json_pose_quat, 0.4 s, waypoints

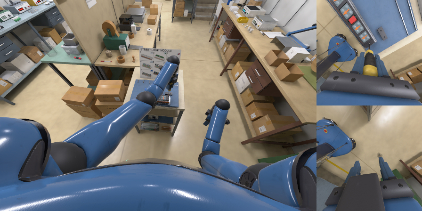R 466 -337 98, 0 0 -100, 83 -56 0, 56. L 675 -31 221, 1 0 -100, 71 -71 0, 30. Base. Camera 98 6 845, 53 5 -84, 9 -100 0
{"right": {"position": [0.466, -0.337, 0.098], "rotation": [0.001, 0.883, 0.469, 0.000], "gripper": 0.056}, "left": {"position": [0.675, -0.031, 0.221], "rotation": [0.001, 0.924, 0.382, 0.005], "gripper": 0.030}, "base": [0.000, 0.000, 0.000]}

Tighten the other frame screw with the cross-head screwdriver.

{"right": {"position": [0.467, -0.337, 0.098], "rotation": [-0.001, 0.882, 0.471, 0.000]}, "left": {"position": [0.677, -0.030, 0.225], "rotation": [0.003, 0.756, 0.655, 0.004], "gripper": 0.000}, "base": [-0.001, 0.000, 0.000]}
